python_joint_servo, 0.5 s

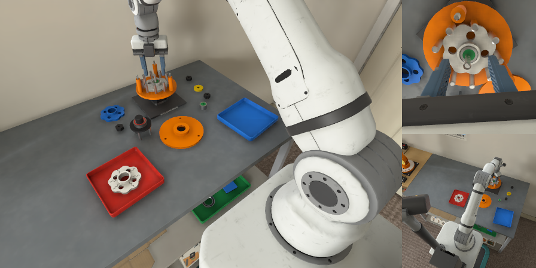R joints 1 46 77 0 57 32, 705 -16 133, 0 0 -100, -55 -83 0, 51. Torso joints 481. Base. Camera 44 282 541, 55 -43 -72, -61 -80 0
arm.servo_j([0.025, 0.798, 1.342, -0.001, 1.001, 0.561])
arm.gripper.move(0.051)
torso.move(0.481)
base.move(0.000, 0.000, 0.000)

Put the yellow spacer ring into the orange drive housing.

arm.servo_j([0.097, 0.737, 1.320, -0.001, 1.085, 0.472])
